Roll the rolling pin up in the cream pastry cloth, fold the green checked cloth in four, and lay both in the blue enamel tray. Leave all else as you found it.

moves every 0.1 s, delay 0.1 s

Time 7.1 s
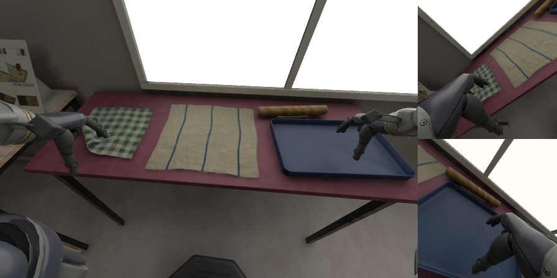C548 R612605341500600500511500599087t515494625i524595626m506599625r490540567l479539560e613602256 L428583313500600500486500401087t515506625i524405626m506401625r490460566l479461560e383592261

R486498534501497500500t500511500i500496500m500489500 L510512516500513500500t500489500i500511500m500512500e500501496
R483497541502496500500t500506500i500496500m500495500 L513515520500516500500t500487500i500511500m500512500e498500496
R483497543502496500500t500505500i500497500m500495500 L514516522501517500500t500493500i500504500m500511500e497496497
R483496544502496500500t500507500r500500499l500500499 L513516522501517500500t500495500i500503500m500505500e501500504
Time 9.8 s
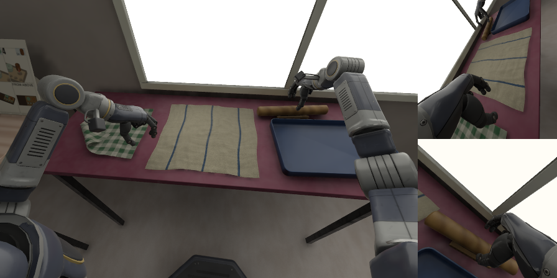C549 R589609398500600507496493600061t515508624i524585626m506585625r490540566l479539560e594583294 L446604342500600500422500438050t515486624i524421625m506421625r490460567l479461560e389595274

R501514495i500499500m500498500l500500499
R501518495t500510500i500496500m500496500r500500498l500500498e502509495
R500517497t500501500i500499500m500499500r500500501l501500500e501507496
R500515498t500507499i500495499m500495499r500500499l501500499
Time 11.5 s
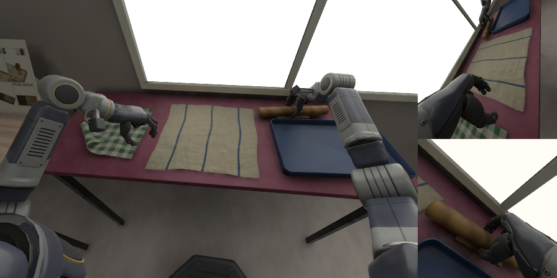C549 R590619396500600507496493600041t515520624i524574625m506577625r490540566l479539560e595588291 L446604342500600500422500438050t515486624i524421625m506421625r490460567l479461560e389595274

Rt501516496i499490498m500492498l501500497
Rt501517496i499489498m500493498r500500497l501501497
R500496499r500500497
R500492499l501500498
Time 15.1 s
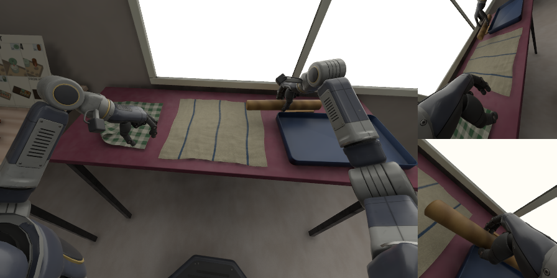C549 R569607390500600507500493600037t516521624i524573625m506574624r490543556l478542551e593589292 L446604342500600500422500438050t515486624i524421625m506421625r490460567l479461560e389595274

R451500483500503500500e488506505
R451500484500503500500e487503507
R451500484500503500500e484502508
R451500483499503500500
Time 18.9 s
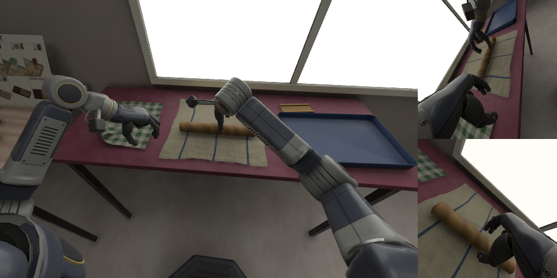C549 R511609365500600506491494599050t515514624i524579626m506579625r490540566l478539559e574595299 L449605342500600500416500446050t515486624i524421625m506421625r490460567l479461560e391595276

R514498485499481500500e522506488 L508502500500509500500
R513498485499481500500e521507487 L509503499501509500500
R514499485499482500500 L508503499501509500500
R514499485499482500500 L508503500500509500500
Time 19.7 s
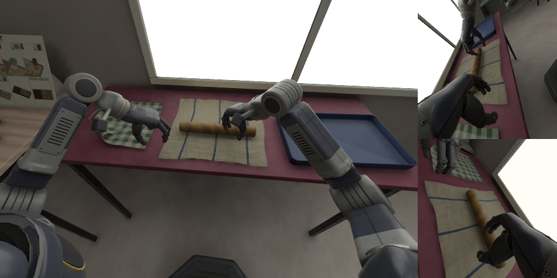C549 R523608353499600504438496578049t515514625i524579626m506579625r490540566l478539559e590600288 L455608343501600500404501473050t515486624i524421625m506421625r490460567l479461560e394595283

R514499485499482499500 L509503500500509500500
R514499485499482499500 L508503500500509500500
R514501484499481500500e511499492 L508504499500509500500
R514505484499481500500 L509505498500509500500
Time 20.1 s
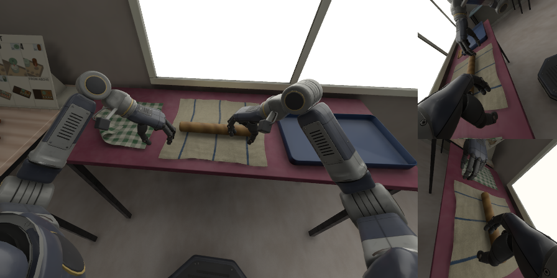C549 R529608346499600502418498557049t515514625i524579626m506579625r490540566l478539559e594600284 L459610343500600500401500487050t515486624i524421625m506421625r490460567l479461560e396595286

R515507483499481499500 L510506498500509500500
R515509483499481499500 L510507498500509500500
R515510483499482500500 L511508498500509500500e505498507
R515510484499482500500 L510508498500509500500
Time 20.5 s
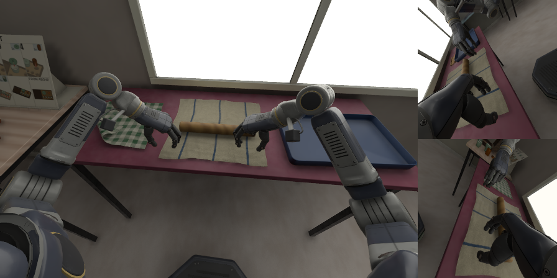C549 R535612339499600501405499532049t515514625i524579626m506579625r490540566l478539559e597603279 L463613343500600500400500501050t515486624i524421625m506421625r490460567l479461560e399595289

R514509485500483499500 L509507498501509500500
R510507488500488499500 L507505498501506500500
R507504492499493499500 L504503498500504500500
R503502496499496500500 L502501499
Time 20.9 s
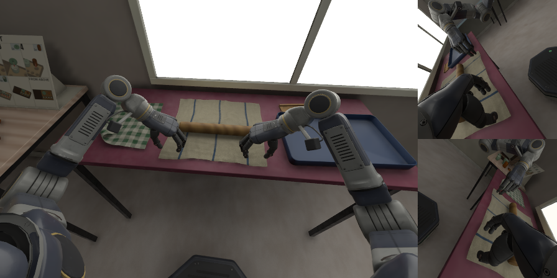C549 R540616334500600500401500513049t515514625i524579626m506579625r490540566l478539559e599604277 L466616342500600500401500511050t515486624i524421625m506421625r490460567l479461560e400595291

hold
hold
hold
R500502498 L500502497
R499506498 L499506496
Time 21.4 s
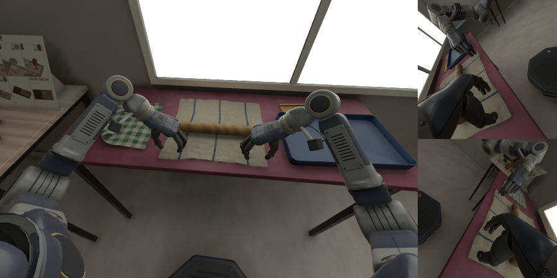C549 R540616334500600499401500512049t515514625i524579626m506579625r490540566l478539559e599604277 L466616342500600500401500512050t515486624i524421625m506421625r490460567l479461560e401595291

R499510498 L498510495
R499513498 L498513494
R499513498 L499513494500499500500
R500510499501499500500 L500510496
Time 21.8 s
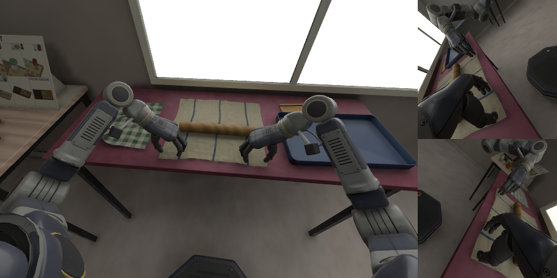C549 R540621333500600499401500512049t515514625i524579626m506579625r490540566l478539559e598607275 L466621340500600500401500512050t515486624i524421625m506421625r490460567l479461560e400599288

R500506499 L500506498
R500503499500500500500 L500503499
hold
hold
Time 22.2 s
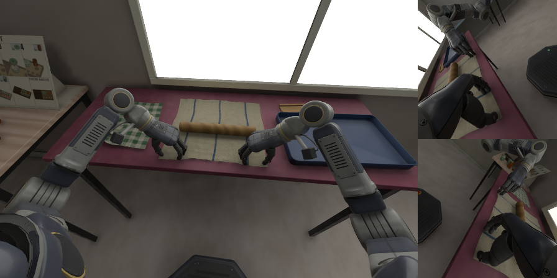C548 R540624333500600500401500511049t515514625i524579626m506579625r490540566l478539559e597608274 L466624340501600500401500511050t515486624i524421625m506421625r490460567l479461560e401600287

L500502499
R500502499t500504500i500495500m500496500 Lt500495500i500504500m500504500
R499502499t500505500i500494500m500495500 L501502499i500505500m500505500
R498502500 L502502499
R497502500t500505500i500494500m500495500 L503503499t500496500i500504500m500505500
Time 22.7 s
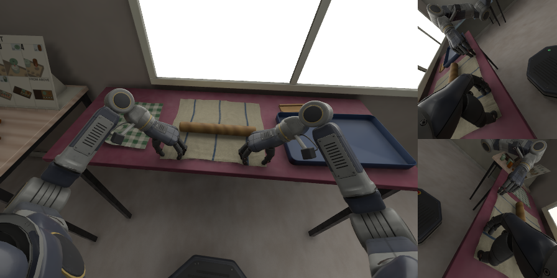C548 R539623334500600500401500511043t515517625i524576626m506575625r490540566l478539559e597608275 L466624340501600500401501511043t515482624i524424625m506424625r490460567l479461560e401600288

R497502500t500505500i500493500m500495500 L503503499t500496500i500504500m500505500
R497502499t500505500i500493500 L503503499i500504500
R497503499t501505499i500493499m500495500 L503503499t500496500i500504500m500505500
R497503500t501505499i499492499m500495500 L503503499i500504500
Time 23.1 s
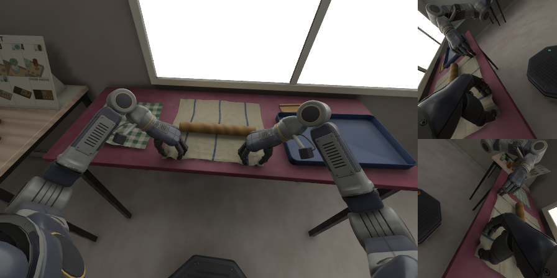C548 R537624334499600500401499511032t515522624i524569626m506568625r490540566l478539559e597608275 L468624340501600500401501511035t515479624i524430625m506429625r490460567l479461560e401601288

R497503500t501505500i500493499 L503503499t500496500i500504500m500504500
R497502499m500495500 L503503499i500503500m500504500
R498502499t500503500i500495500m500495500 L503503499t501496500i500503500m500504500
R497502500t500505500i500495500m500495500 L503503499t501496500i500503500m500504500
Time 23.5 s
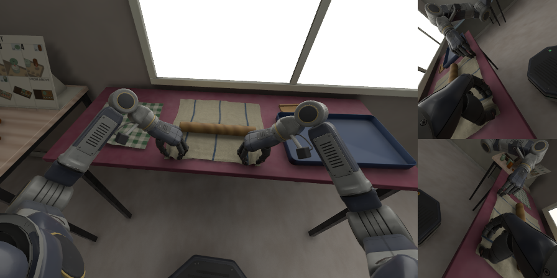C548 R536623334500600500401500511024t515524624i524564625m506563625r490540566l478539559e596608276 L469624340500600500401500511029t514478624i524434625m506433625r490460567l479461560e402601289

R496502500i499495500m500495500 L504503499t501495500i500503500m500504500
R497502500t500505500i500495500m500495500e501498501 L504503499m500504500
R497502500t500505500i500495500m500495500 L504503498t500495500i500503501m500504500
R497503500t500505500i500495500m500495500 L504503498t500495500m500504500
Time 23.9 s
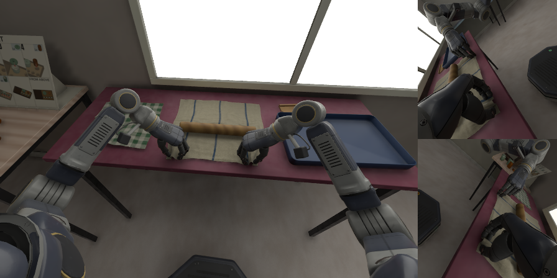C548 R535624334500600500401500511013t515529624i524558625m506557625r490540566l478539559e596607276 L470624340500600500401500511023t515475624i524438625m506438625r490460567l479461560e402601289

R497503499t500505500i500495500m500495500 L504503499t500494500i500503501m500504501
R497503499t501505500i500495500m500495500 L504503499t501494500i500504500m500504500
R497503500t501505500i500495500m500495500 L504503499t501494500i500504500m500505500
R498503499t501506500i500495500m500495500 Lt501494500i500504500m500505500
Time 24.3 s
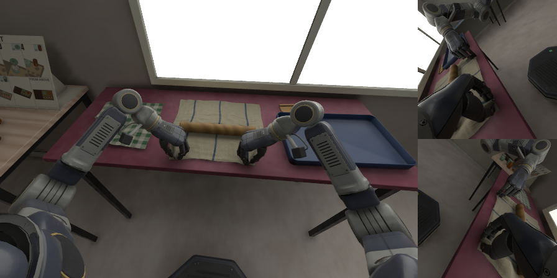C548 R534624334500600500401500511001t514535625i524551626m506551625r490540566l478539559e596607277 L472624340500600500401500511011t515470625i523444625m506444625r490460567l479461560e403601290

R499502499t501506500i500495499m500495500 L501502499t501493499i500504500m500505500e498498501
R500497500t501506500 L501497500t500493499i500504500m500505500
R500491500t501507498i499497499m500497498 L500491501t500493500i500504500m500505500
R500486500t501515495i497493497m499493496r500500498l501500499 L500486500i500504500m500505500
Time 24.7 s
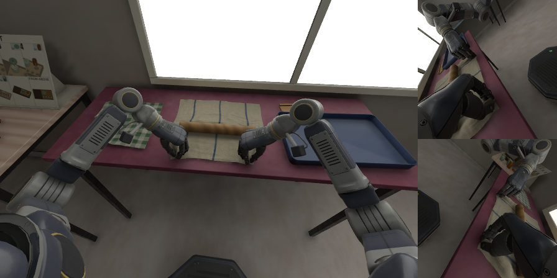C549 R533621334500600500401500511000t515536626i525549625m507549627r490540566l478539559e596606278 L472621340500600500401500511001t515464624i524448625m506449626r490460567l479461560e402599290

R500485500t502521492i496491496m498490494r500500497l501500497 L501486499t500495500i500505500m500505500
R500491500t502522492i497490496m498489494 L501491499t500493499i500505499
Rr500500497 Lt500491499
Rt503520493m502491495r500500497l500500498 Lt501492498m499505497r500500499
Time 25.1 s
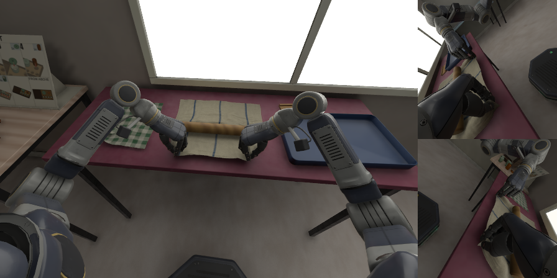C549 R533618335500600500401500511000t514538625i525547625m502547625r490540563l479539556e596604279 L472618340500600500401500511000t515463626i524451625m507449627r490460567l479461560e402597292

Rl500500498 Lt501485495i498506498m499509495r500500497l500499498
Ri495492497r500500497l500501498 Lt502478492i497509496m498512493l500500497
Rr500500497l500501498 Lt502477491i496510496m498512493r500500497
Rl500501498 Lr500500497l501500497
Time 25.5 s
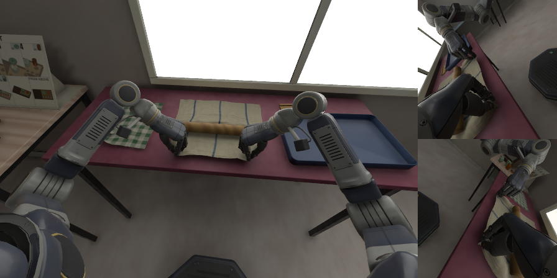C549 R533618335500600500401500511000t514539625i524547625m502547625r490540560l479540554e596604279 L472618340500600500401500511000t514462625i525452625m504451626r490460564l479461557e402597292

Rr500501497l500501498 Lr500500497
Rl500501498 Lm503510495r500500497l501499498
R500499497 L500499498r500500497l500500498
R500499494r499501499 L499499495l500500498
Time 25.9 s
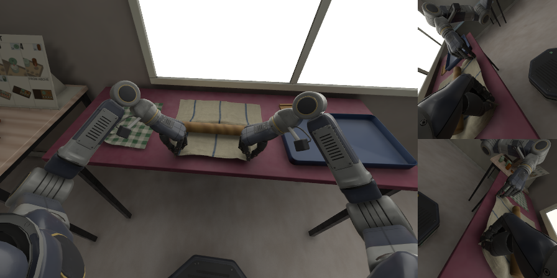C549 R533618334500600500401500511000t514539625i523547625m502547625r491541557l478541551e596604279 L472618340500600500401500511000t514462625i523452625m502452626r490460560l479460554e402597292

R499500489 L499500489r500499497l500500498
R498500482r499502499 L498500483l500499498
R498500476 L497499478
R497500474e504507487 L497500475r499499499
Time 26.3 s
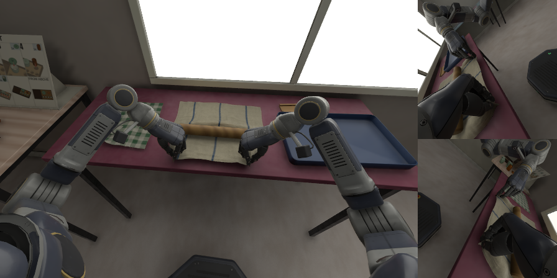C549 R533618327500600500401500511000t514539625i523547625m502547625r490543556l478542551e597607275 L471618333500600500401500511000t513462625i523452625m502452626r491459557l479460552e400600287

R497500474 L497500475l500499499
R497500473 L497500475r499499499e493505485
R497500473 L497500475r500499499l500499499
R498500473 L497500474
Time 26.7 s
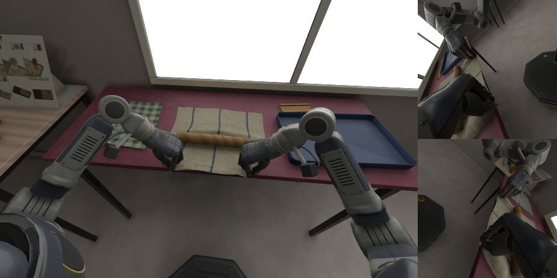C549 R531618316500600500401500511000t514539625i523547625m502547625r490543556l478542551e598612269 L470618322500600500401500511000t513462625i523452625m502452626r490458556l478459551e397603280

R498499475 L498499476r500498499
R498496480 L498496482
R499492489 L499492490
R500486502 L500486502
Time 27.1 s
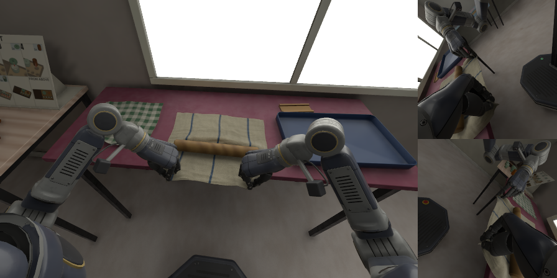C548 R531616308500600500401500511000t514539625i523547625m502547625r490543556l478542551e598614266 L469616315500600500401500511000t513462625i523452625m502452626r490457556l478458551e396605276

R501482512 L502482512
R503482520 L503482520
R504484525 L503484526
R504489530 L504488530e505481524
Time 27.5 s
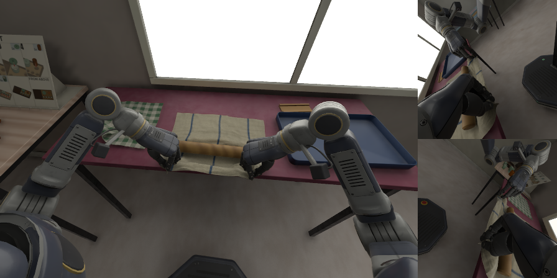C549 R531609316500600500401500511000t514539625i523547625m502547625r490543556l478542551e599606275 L470609323500600500401500511000t513462625i523452625m502452626r490457556l478458551e397598285

R504493533 L504493533e506482522
R504496533 L504497533
R504499532 L504500532
R504503529 L503503529
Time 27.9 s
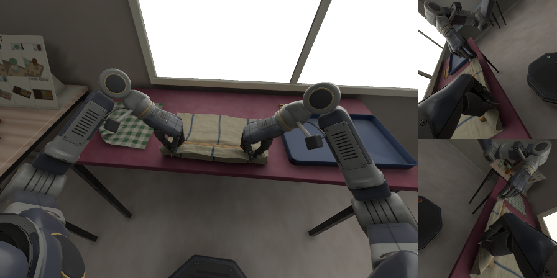C549 R533607331499600499401500511000t514539625i523547625m502547625r490543556l478542551e597600282 L472607338500600499401500511000t513462625i523452625m502452626r490457556l478458551e401592294

R503506526e497490510 L503505526
R503507523 L503506523
R503507520 L503507519
R502506516 L502506515
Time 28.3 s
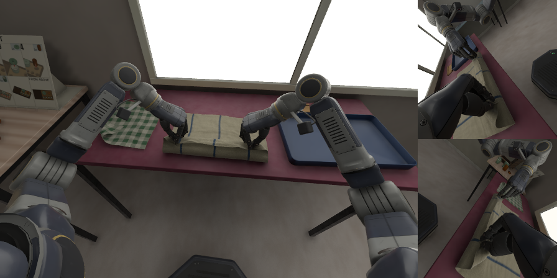C549 R534610342500600499401500511000t514539625i523547625m502547625r490543556l478542551e595597286 L473611349500600500401500511000t513462625i523452625m502452626r490457556l478458551e405590299

R502504511 L501505512
R502503507 L501503507
R501502503 L501501503
R500500501 L500500501
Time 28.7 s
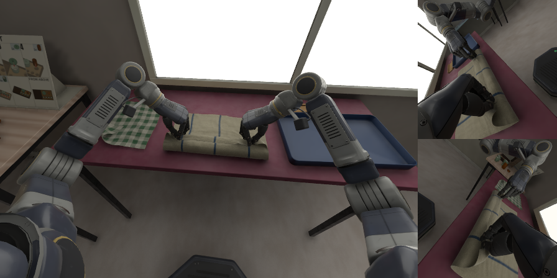C549 R535612346500600500401500511000t514539625i523547625m502547625r490543556l478542551e594596287 L473612353500600500401500511000t513462625i523452625m502452626r490457556l478458551e407590301

hold
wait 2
Rt503515495i498495498m503494497r500500501l500500501 L500500499t503483494i498505498m503506496r500501501l500500501
R500500499t502504498i500505501m503503499r500500504 L500500500t502494497i500496500m504498498r500500504l501503503
Rt501495500i500507500m503512500r500499506l501498504 Lt502504499i500493499m504489499r500504507l501502505
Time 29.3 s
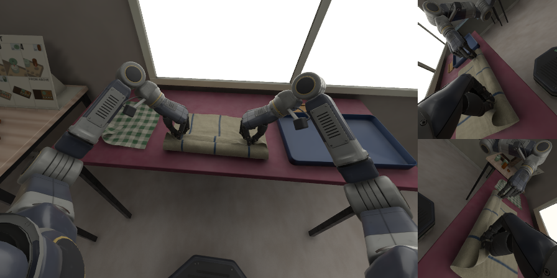C549 R535612346500600500401500511000t514539625i523548625m504549626r490543557l478542552e594596287 L473612353500600500401500511000t514462625i523451625m504451626r490457557l478459552e407590301

Rt501493500i501514502m502513500r500498508l501498507 Lt501506499i500488501m502488499r500502508l501502507
Rt501493500i501515500m502512500 Lt501507500i501485500m501488500
Rt500496500i501509499m501505500r500498503l500499504 Li501490500m500495500
Rt500499500i500502499m500501500r500500502l500500502 Lt500502500i500497499r500500502l500500502
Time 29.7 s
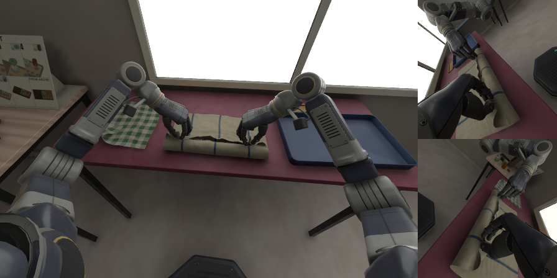C549 R535612346500600500401500511015t515532624i524562626m506562625r490541565l479539558e594596287 L473612353500600500401500511014t515467624i524438626m506438625r490460565l479461558e407590301

Rr500500501 Li500502500m500501500
R500500500i500499500 L501500500
R501500501i500499500 L501500501t500497500i500499500
R501500503 L501500502t501492498i499501499m500503499r500500498l500500499
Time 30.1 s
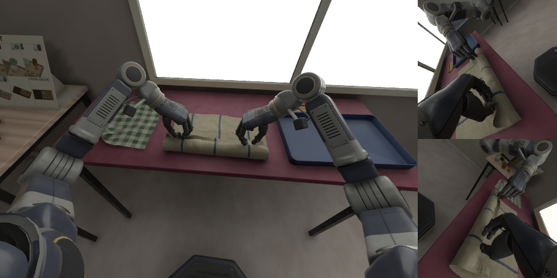C549 R535612346500600500401500511015t515532624i524562625m506562625r490541566l478539560e594596288 L473613353500600500401500511015t515468624i524439626m506438625r490460566l479461560e408590301

R501499504 L500499503t501488497i499503498m500504498r500500497l501500497
R501495506 L501495506t501492498i500503499
R501492508500501500500 L501491508500499500500t500497499m500501500r500500497l501499497
R501491506500504501500 L501490506500496499500t500501500r500500497l501499497e500492504
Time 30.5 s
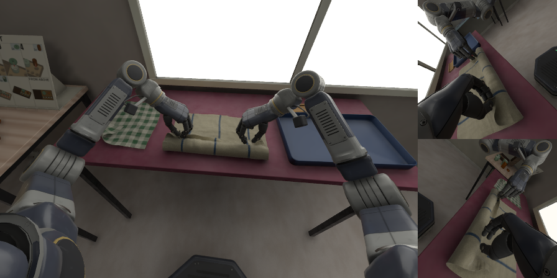C549 R535611349500600500401500511015t515532624i524561625m506562625r490541566l478539560e593594290 L474611356500600500401500511002t516458622i523441624m506442623r490460563l479461557e409588303

R500491501501508503500 L501491502500493497500t500503501i500499501m500499501
R500493495501512505500 L500493495500489495500t500504502r500500497l500500498
R500495489500515507500 L499496489499485493500i500498501m500499501r500499498l500499499
R500497487500516507500 L498497487499483493500t499502501i500499500r500499500
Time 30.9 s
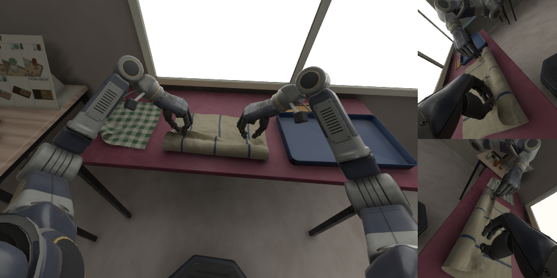C549 R535608349494600501403494525015t515532624i524561625m506562625r490541566l478539560e595598285 L474608356506600500400506497006t516461623i523440625m506441624r490460560l479460554e405590299

R499498486501517507500e507519478 L498498486499483493500l500500502
R499498486501517508500 L499498486498483493500t499505500m500498500r500500503
R500498486500517508500 L499498486498483492500l501502504
R500498487500517507500 L499498486499483493500l501502503e492517476
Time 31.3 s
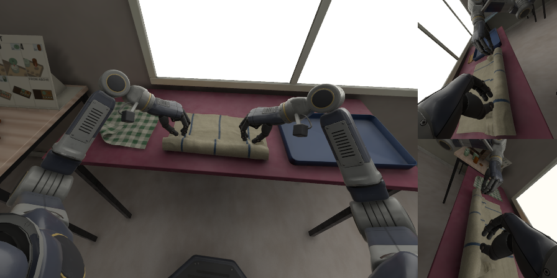C549 R534607344483598504415483549015t515532624i524561625m506562625r490541566l478539560e597607275 L474607350517599501406516471010t515464624i523439625m506439625r490459562l479460556e401600289

R499498487501515506500 L499499487499484494500t500502501i500500501r500500502l500501503
R499499489500512505500 L499499490499488495500r500500502
R499499493500508503500 L500498493499493496500
R500499497500504502500 L500499496500496498500r500500502
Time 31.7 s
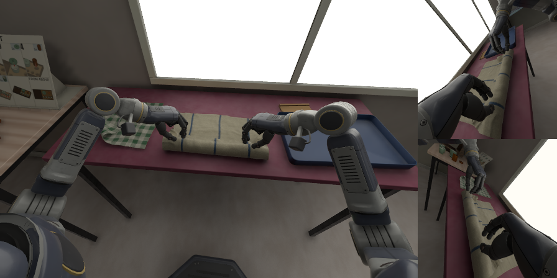C548 R534606339476597509429476566015t515532624i524561625m506562625r490541566l478539560e596614268 L474606346526597504416524451014t514468625i523439626m506438625r490459564l479461559e400605281

hold
Lr500501501
R500500499
hold
Lt502499500i501497500
Lt523490498i502480501m500490504r500501503l500500501
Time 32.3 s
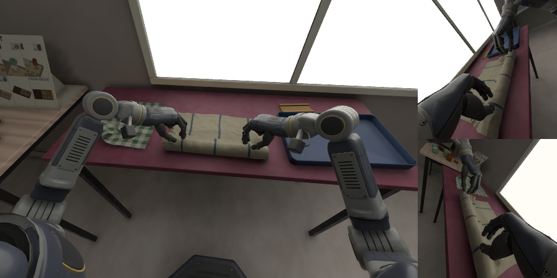C549 R534606339475596510431475568015t515532624i524561625m506562625r490541566l478539560e595614268 L474606345527596504418525449014t515468625i523439626m506438625r490460566l479461559e400606280

Lt544473487i504450495m500465506r499496527l500501510
Lt548456471i503432480m499436496r495460553l494484537
Lt528446459i501440471m498427480r491407537l484443541
Lt499451460i499466477m498445474r491401505l480420517
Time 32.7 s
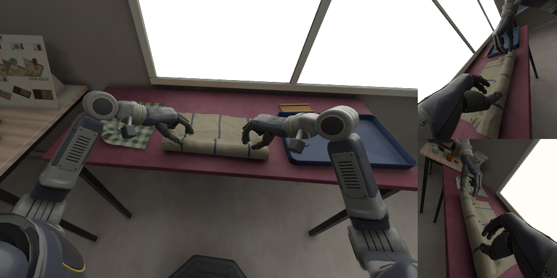C549 R534606339475596510431475568015t515532624i524561625m506562625r490541566l478539560e595614268 L474606345526596504417525449036t564436607i527381617m506391629r487444609l478457584e400606280

Lt488470475i499486488r497432479l485436495
Lt490487490i500495495m499489489l493466482
Lt494496498i500498497m500495494r501493493l500490491
Rt502501500i500502501 Ll501494494
